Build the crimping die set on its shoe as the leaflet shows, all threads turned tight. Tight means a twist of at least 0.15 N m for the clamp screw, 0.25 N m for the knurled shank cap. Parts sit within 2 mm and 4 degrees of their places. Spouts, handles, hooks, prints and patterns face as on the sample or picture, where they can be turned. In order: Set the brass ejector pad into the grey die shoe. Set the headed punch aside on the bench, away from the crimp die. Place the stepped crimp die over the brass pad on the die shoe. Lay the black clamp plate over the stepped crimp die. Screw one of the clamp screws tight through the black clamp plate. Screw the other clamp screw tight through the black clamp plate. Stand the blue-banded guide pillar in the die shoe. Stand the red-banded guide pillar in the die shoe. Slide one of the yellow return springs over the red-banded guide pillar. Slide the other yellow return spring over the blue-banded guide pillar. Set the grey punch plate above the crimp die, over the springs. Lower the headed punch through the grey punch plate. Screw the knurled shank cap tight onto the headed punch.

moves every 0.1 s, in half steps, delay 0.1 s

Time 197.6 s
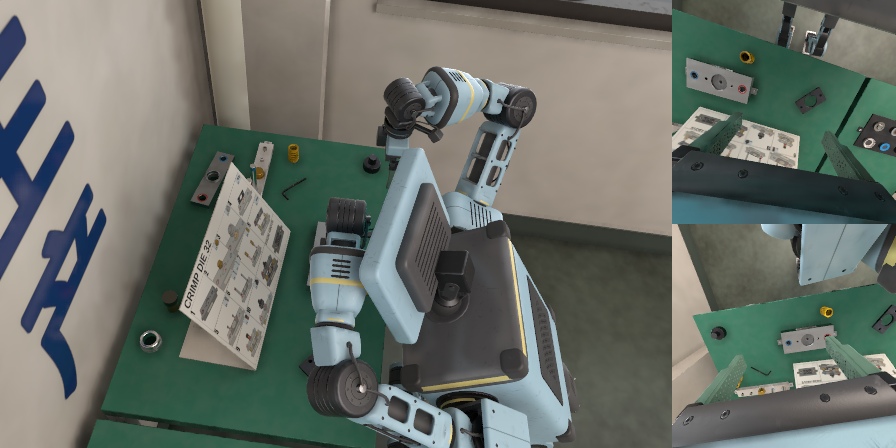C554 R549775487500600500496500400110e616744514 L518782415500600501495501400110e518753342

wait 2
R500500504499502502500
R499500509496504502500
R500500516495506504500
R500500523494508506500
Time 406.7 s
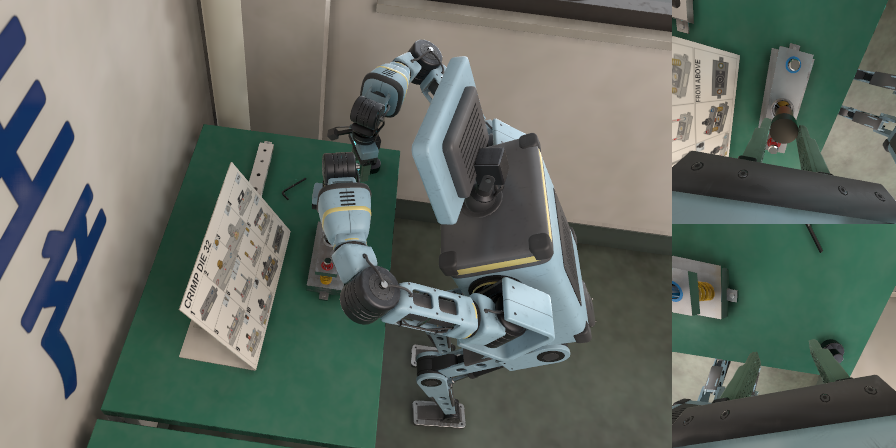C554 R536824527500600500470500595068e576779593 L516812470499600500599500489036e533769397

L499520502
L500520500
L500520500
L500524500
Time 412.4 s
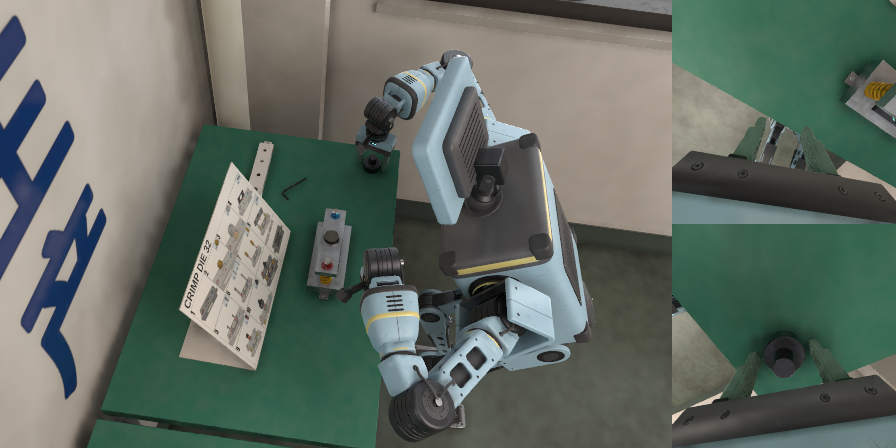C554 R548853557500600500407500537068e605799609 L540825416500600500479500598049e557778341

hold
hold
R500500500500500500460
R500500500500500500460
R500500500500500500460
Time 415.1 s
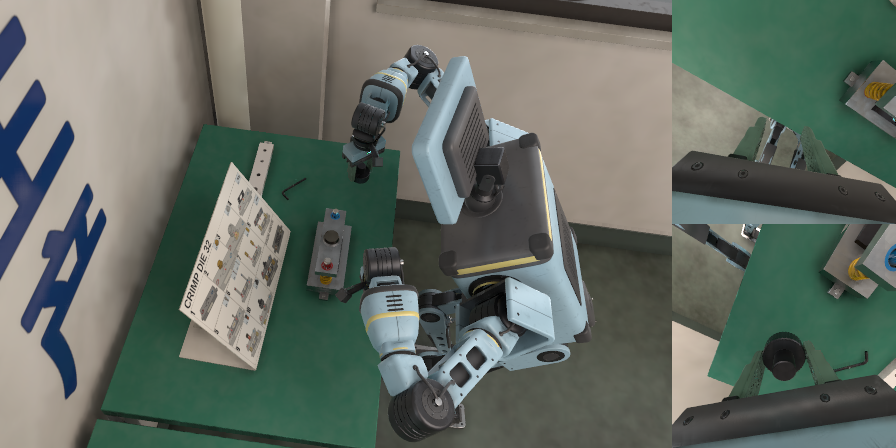C554 R535826523500600501426500433053e569782589 L540825416500600500479500598049e557778341

R474464431500440500500e448482443
R474466431500442500500e450484440
R475472429500442500500e454484437
R475474429500440500500e457490436
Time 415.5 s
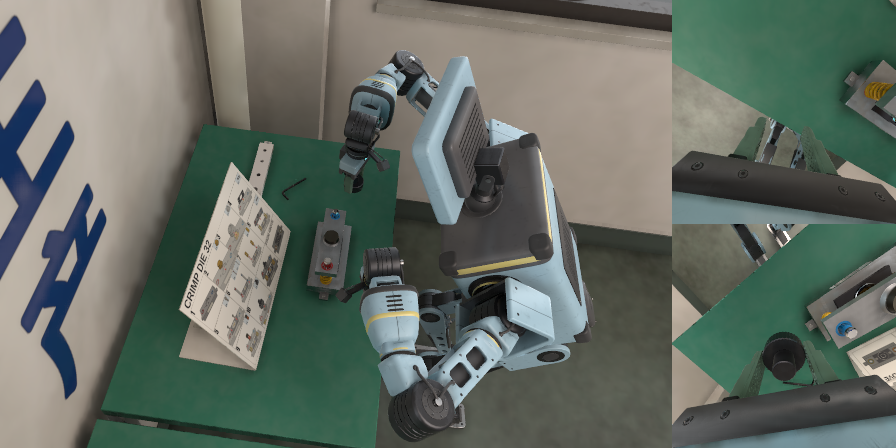C554 R530819508500600501462501407053e558778575 L540825416500600500479500598049e557778341

R473478428500440500500e460490434
R473484428500440500500
R473488428500440500500
R473494428498440499500e470498430
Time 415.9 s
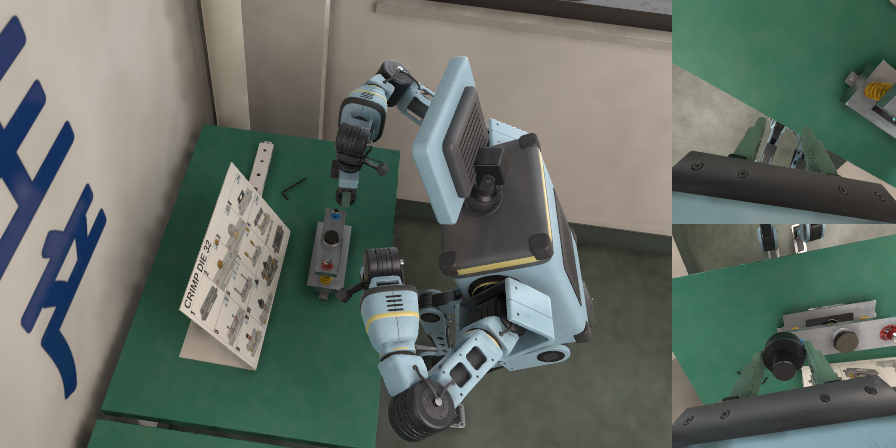C554 R524815492500600501507501400053e549777560 L540825416500600500479500598049e557778341

R472498427500440500500e480484432
R473504428499442502500e485482432
R477510437499450502500
R482516452499460502500
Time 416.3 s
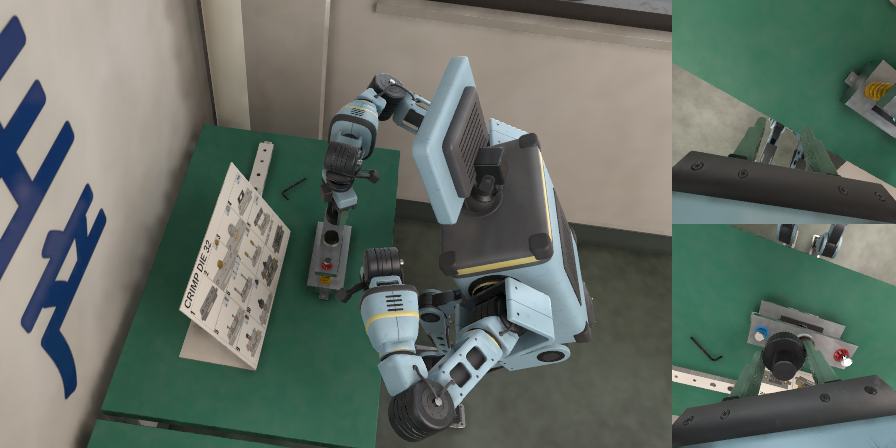C554 R518815476500600500549500413053e545775545 L540825416500600500479500598049e557778341

R489522472500476500500
R495524490500490500500
R498516499
hold
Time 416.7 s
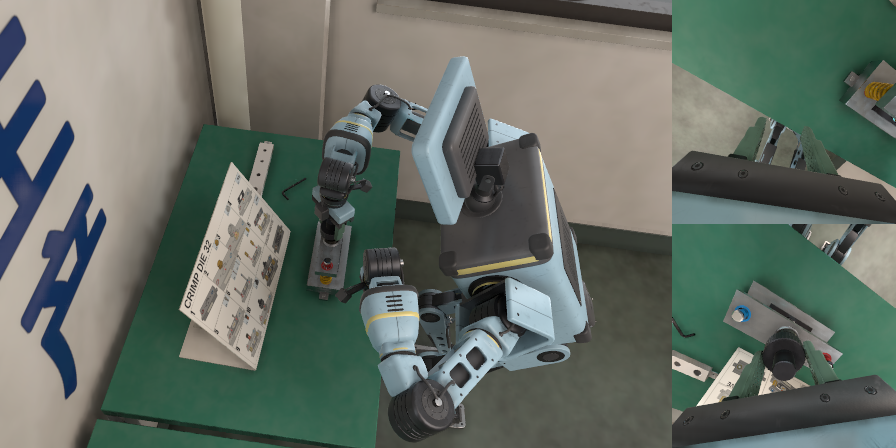C554 R516820471500600500562500422053e543778542 L540825416500600500479500598049e557778341

hold
hold
hold
R505506499
R507516497497500501500
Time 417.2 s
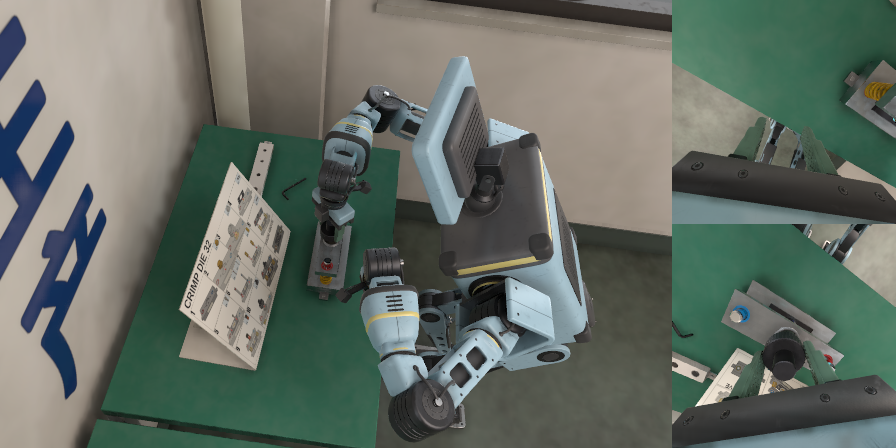C554 R516821471500600500562500422053e543779542 L540825416500600500479500598049e557778341

R504520498
R503518499
R503516499
R501512498
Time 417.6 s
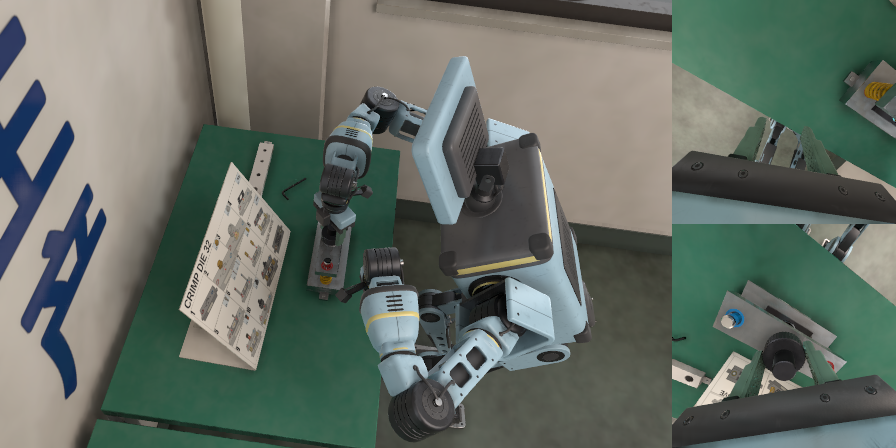C554 R517826470500600499562499422053e543781543 L540825416500600500479500598049e557778341

R500506500
hold
hold
R500502500500502500504
R500502500500514500500
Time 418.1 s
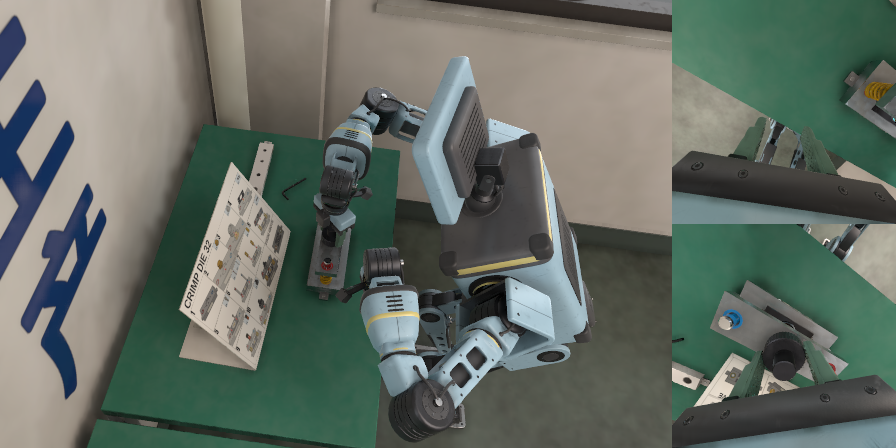C554 R517826470500600499562499421053e543781543 L540825416500600500479500598049e557778341

R500502500500550500500
R500502500500588500500
R500502500500606500500e505480499
R500502500500610500500
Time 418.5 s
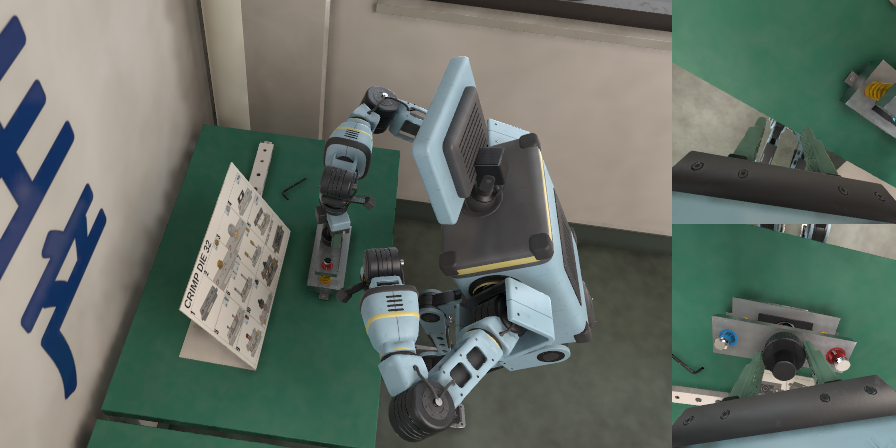C554 R517826470500600499510499401053e543779543 L540825416500600500479500598049e557778341

R500502500498612499500
R500500500498612499500e506482501
R500500500498610499500
R500500500498610499500
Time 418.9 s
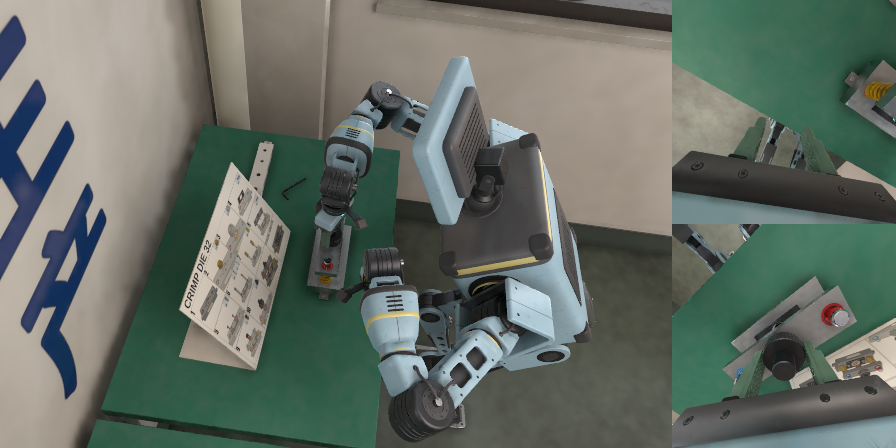C554 R517826470500600500433500426053e545775542 L540825416500600500479500598049e557778341

R500500500498610499500e508476498
R500500500498610499500
R500500500500610500500
R500500500500610500500
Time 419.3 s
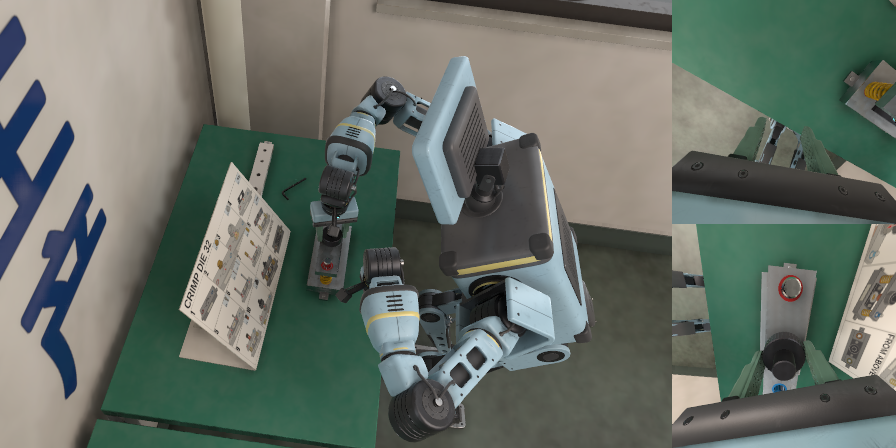C554 R517826470500600499400500499053e546770542 L540825416500600500479500598049e557778341

R500500500500610500500e512472496
R500500500500610500500
R500500500500610500500
R500500500500610500500
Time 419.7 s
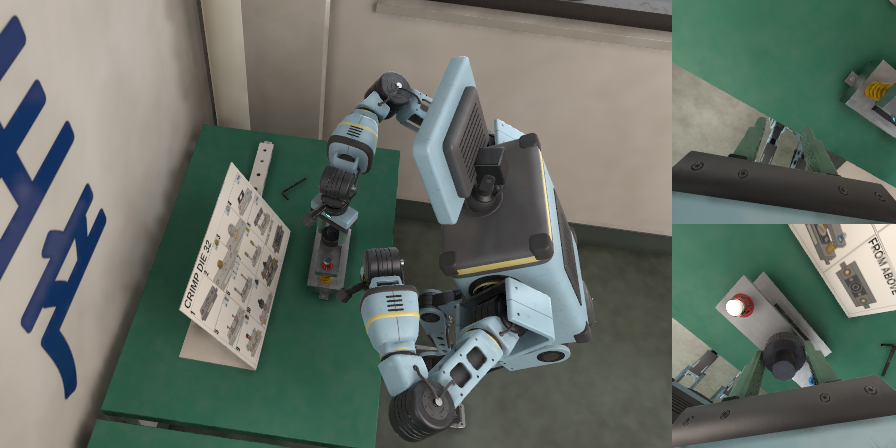C554 R517826470500600500432500573053e549765541 L540825416500600500479500598049e557778341

R500498500498610499500e515470490
R500498500498612499500
R500498500498610499500
R500498500498610499500
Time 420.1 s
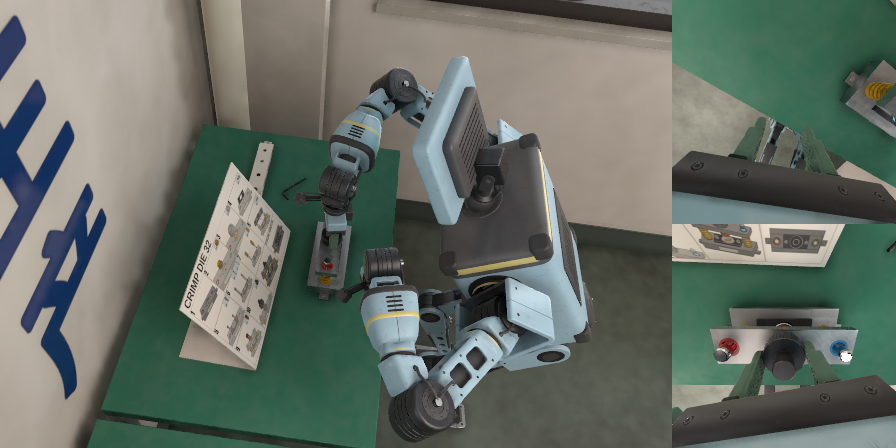C554 R517826470500600500508500600053e552759538 L540825416500600500479500598049e557778341

R500498500497610501500e518468485
R501498498497610501500
R501498498497610501500
R499498497497610501500
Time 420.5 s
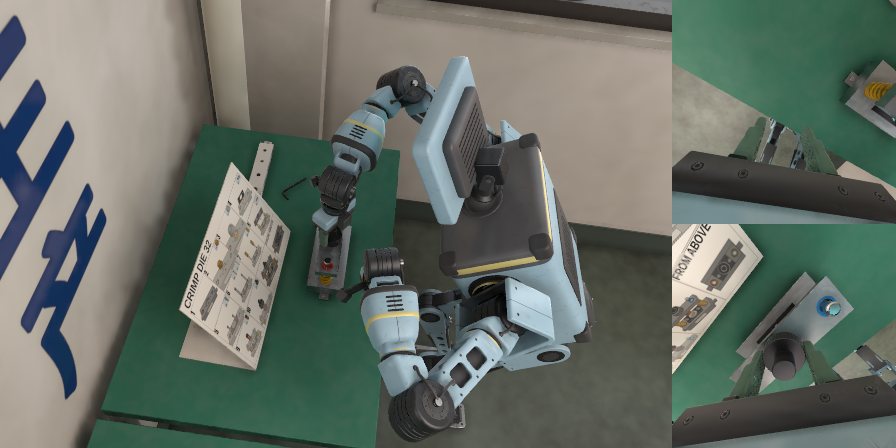C554 R517827470500600500579500561053e556752534 L540825416500600500479500598049e557778341

R499496497497610501500e524466475
R498496499497602501500
R498496499499564502500
hold
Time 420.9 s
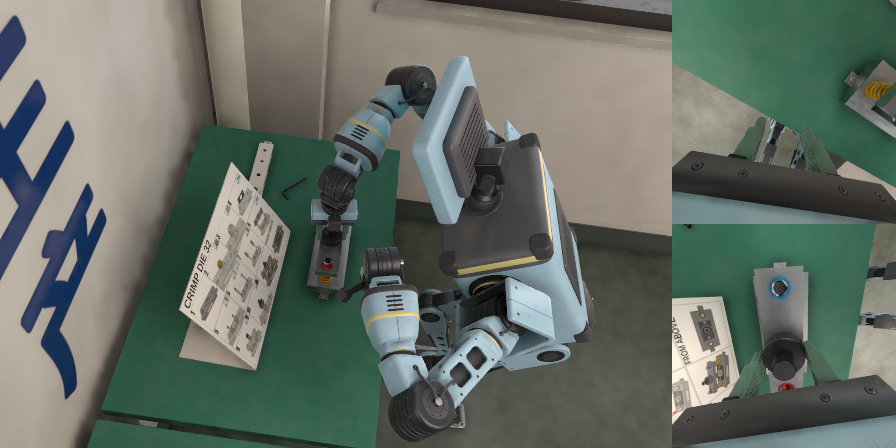C554 R517827471501600500600499497053e560747530 L540825416500600500479500598049e557778341

hold
R498496499499500502500
hold
R498498499499498502510
R499498497499496502507
R499498497499486502500e489514514
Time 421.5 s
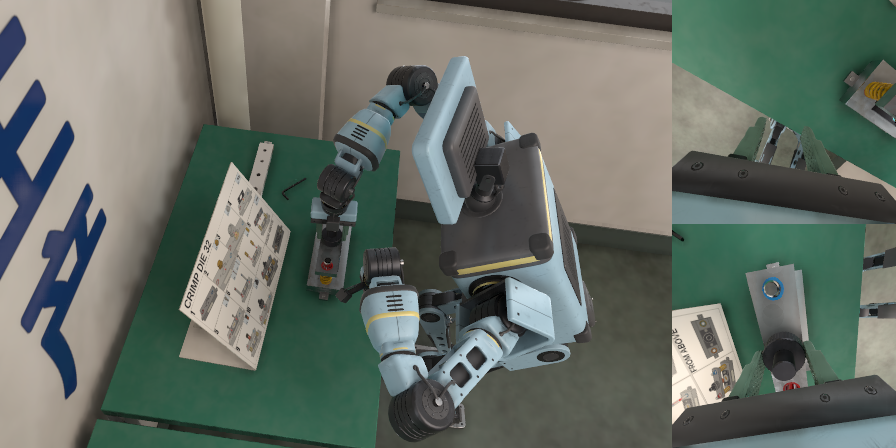C554 R517827471501600499600499496053e560747530 L540825416500600500479500598049e557778341

R501500498499448502500e463550543
R500500500502408501500e444584558
R498502503502390501500
R498502503500388500500
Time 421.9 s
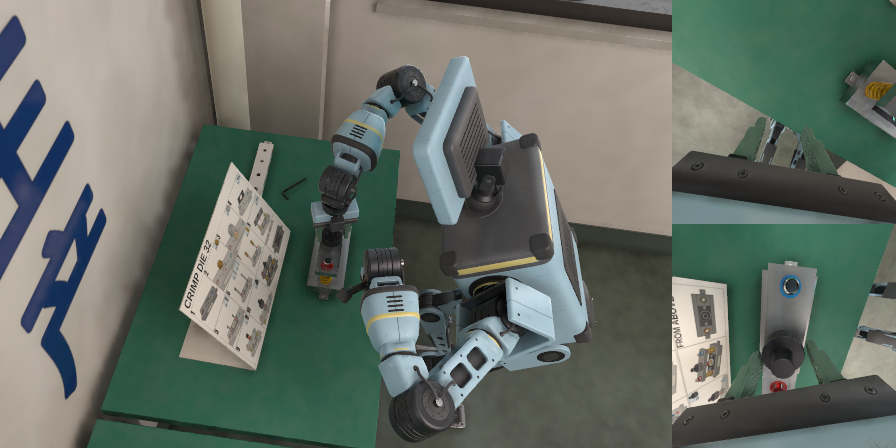C554 R517826470500600500591500542060e551760539 L540825416500600500479500598049e557778341

R501500498500388500500
R501500498499388502500
R500502500501388503500
R499502502502388501500
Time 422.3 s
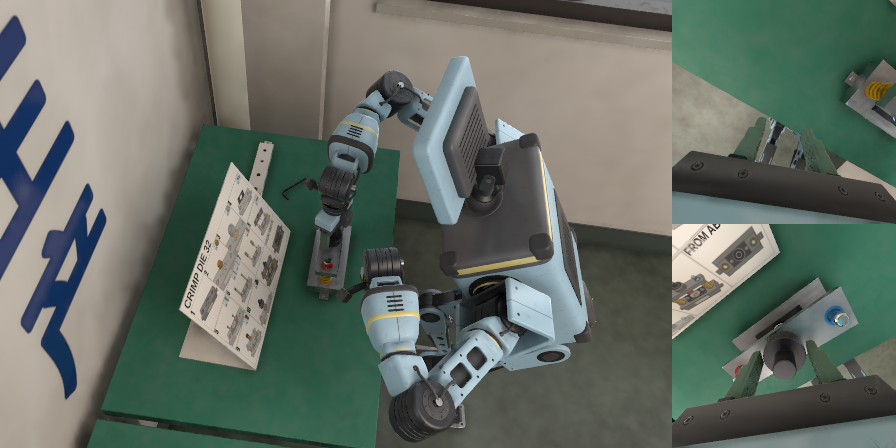C554 R517826470500600499528501596060e548767541 L540825416500600500479500598049e557778341

R500500500500386500500
R500500500500386500500
R502500501502388501500
R500500500502388501500
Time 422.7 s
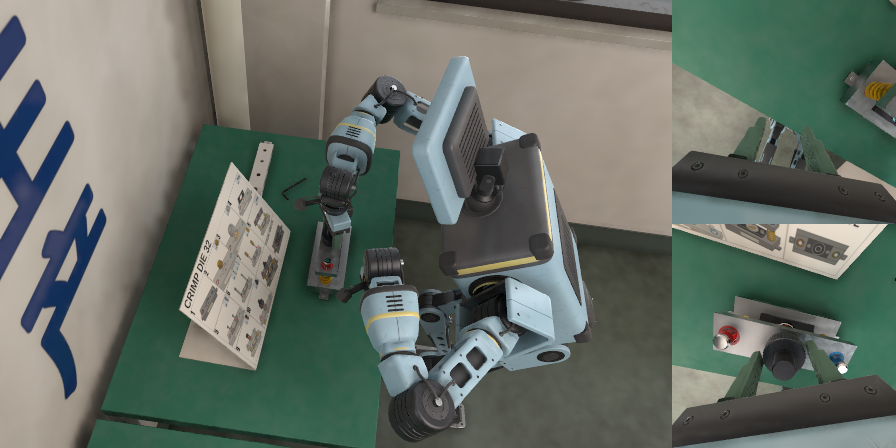C554 R517826470500600499446501584060e545773543 L540825416500600500479500598049e557778341

R501502498500392500500e495516501
R500502500500396500500e500500500
R500500500500394500500
R500498500500390500500
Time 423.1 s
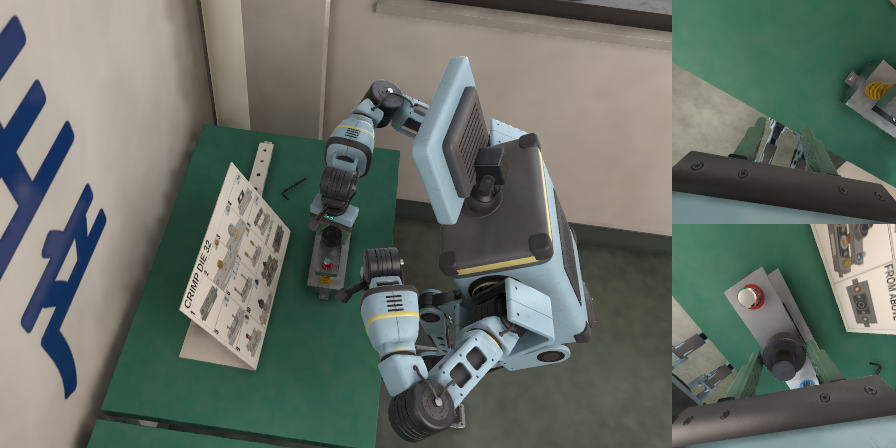C554 R517826470500600499402500519060e545775543 L540825416500600500479500598049e557778341

R500500500500388500500
R500500500502386501500
R500502500502386501500e495514497
R501502498500388500500
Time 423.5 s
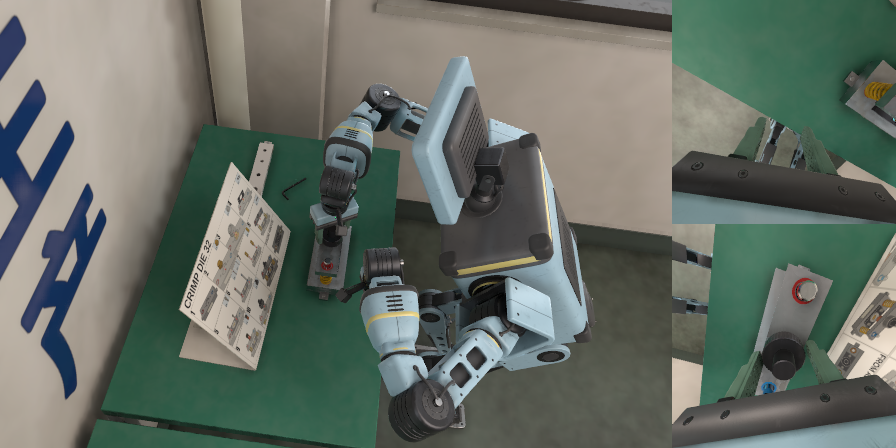C554 R517826470500600500421499439060e543779543 L540825416500600500479500598049e557778341

R500500500500388500500
R500500500500386500500
R500500500500386500500
R500500500502388501500e499508502
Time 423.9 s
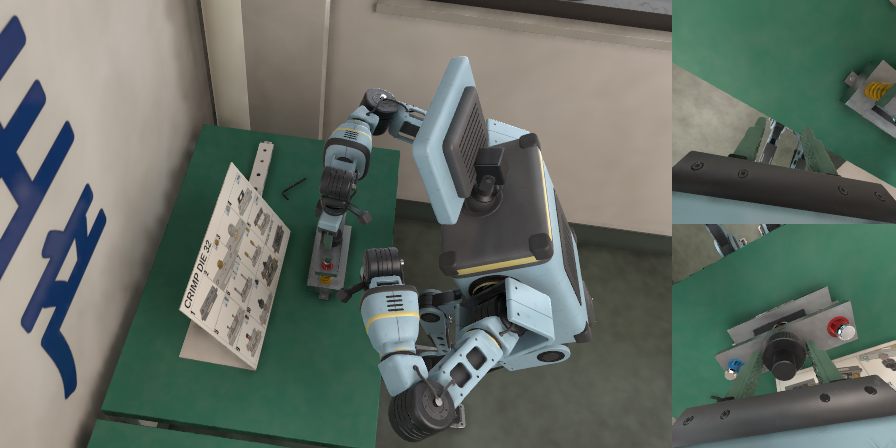C554 R517826470500600499494499400060e542784543 L540825416500600500479500598049e557778341

R500500500502388501500
R500500500500390500500
R500502500500426500500
R500500500500470500500
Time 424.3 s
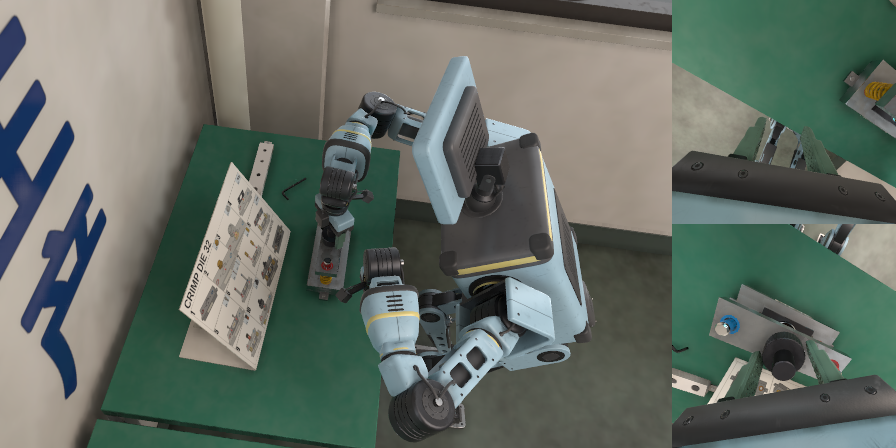C554 R517826470500600499567499426060e542786542 L540825416500600500479500598049e557778341

hold
hold
R500500500500504500488
R500500500500514500500
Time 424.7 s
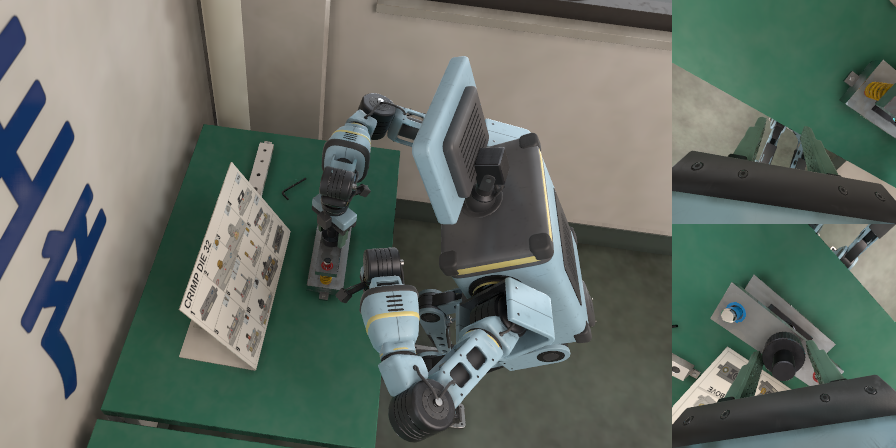C554 R517826470500600499572500430058e542786542 L540825416500600500479500598049e557778341

R500500500500552500500
R500500500500592500500
R500500500500610500493e504480500
R500500500500612500500
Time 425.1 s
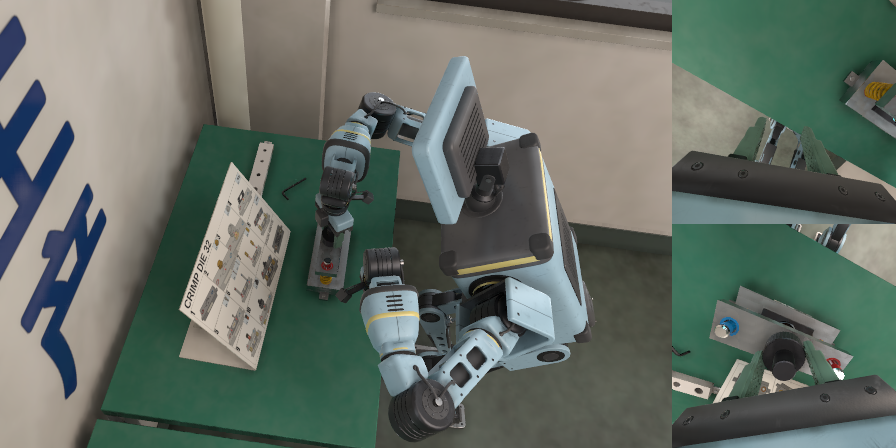C554 R517826470500600499532500405053e542784543 L540825416500600500479500598049e557778341

R500500500500612500500
R500500500500614500500
R500500500498614499500
R500500500498612499500e507480504
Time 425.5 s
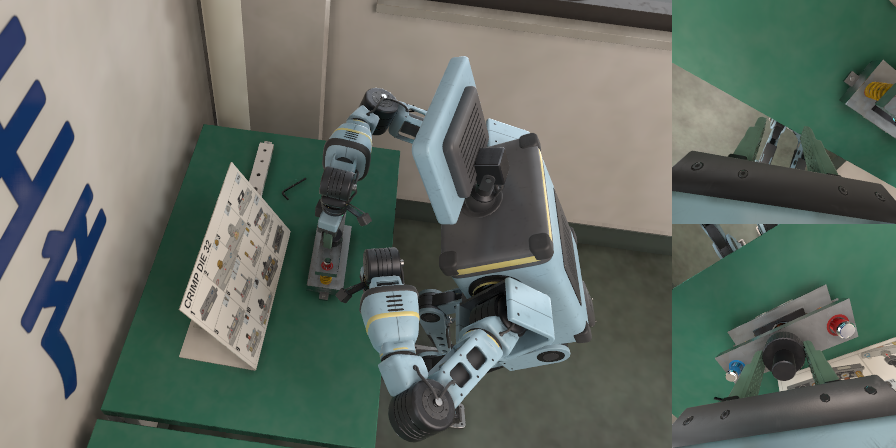C554 R517827470500600500449500414053e543781543 L540825416500600500479500598049e557778341

R500500500498612499500
R500500500500612500500
R500500500500614500500
R500500500500614500500e507478500
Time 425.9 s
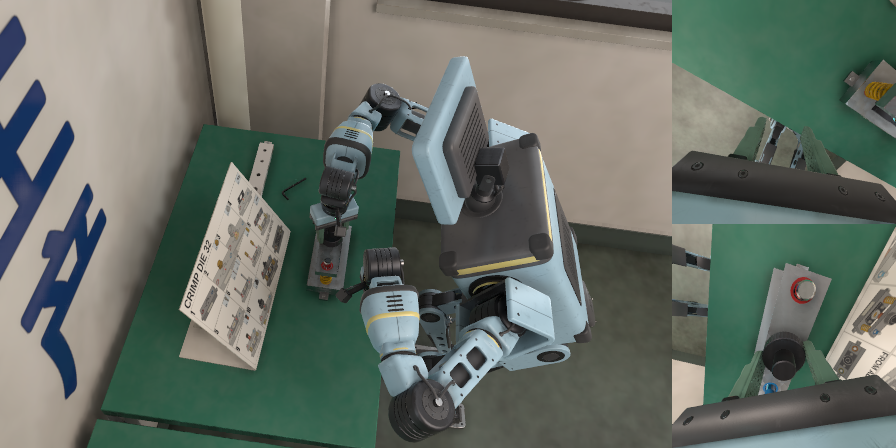C554 R517827470500600500402500481053e544777543 L540825416500600500479500598049e557778341

R500500500500612500500
R500500500499612502500
R500500500499612502500
R498500499500612500500e511474497
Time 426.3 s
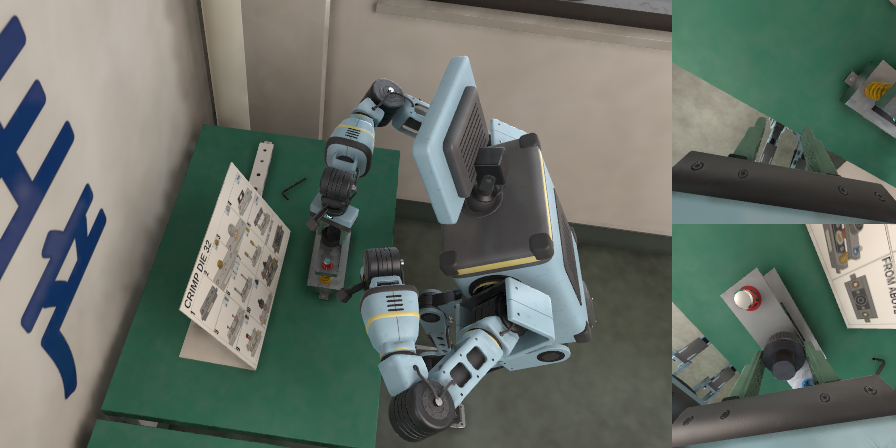C554 R517827470500600500421500561053e546772542 L540825416500600500479500598049e557778341

R498500499500614500500
R498500499500614500500 L500500500
R498500499498612499500
R498500499497612501500e513470494
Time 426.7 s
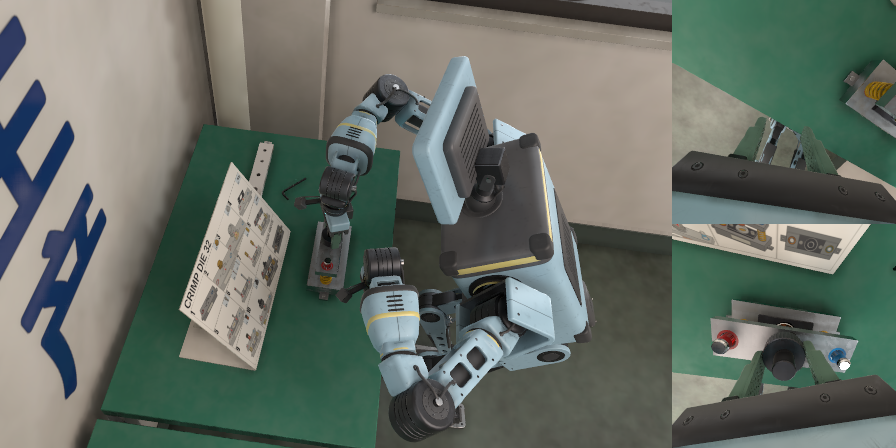C554 R517827470500600500493500600053e548767541 L540825416500600500479500598049e557778341

R498500499497614501500
R498500499497614501500
R498500499497612501500
R498500499497612501500
